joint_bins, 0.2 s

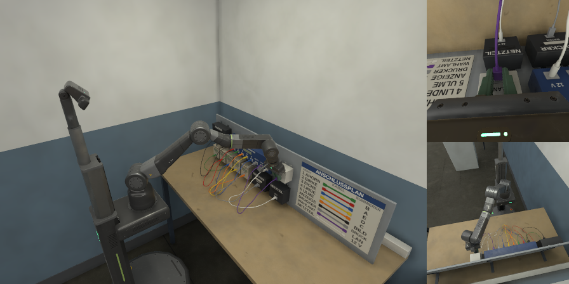R joints 31 62 32 11 68 -32, 717 -421 215, 36 0 -93, 2 100 1, 16. Torso joints 545. Base. Camera -243 -1195 1053, 50 74 -45, 82 -57 -3

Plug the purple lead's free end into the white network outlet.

127 130 123 128 130 129 0 128 128 128 128
